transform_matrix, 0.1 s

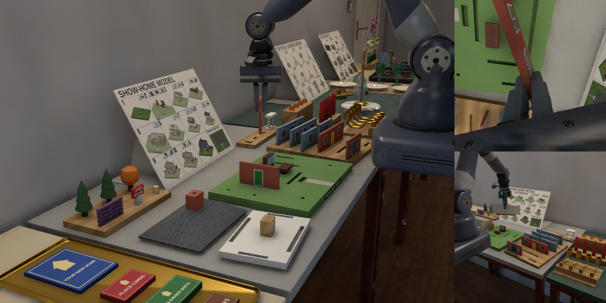R 489 88 199, 0 -2 -100, 92 40 -1, 7. Base. Camera -65 1354 509, 44 -84 -30, -89 -46 -1
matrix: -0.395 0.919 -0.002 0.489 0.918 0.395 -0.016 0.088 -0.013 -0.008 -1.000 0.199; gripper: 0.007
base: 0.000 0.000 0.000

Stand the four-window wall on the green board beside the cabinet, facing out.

matrix: -0.151 0.989 0.001 0.501 0.989 0.151 -0.012 0.118 -0.012 -0.001 -1.000 0.182; gripper: 0.000
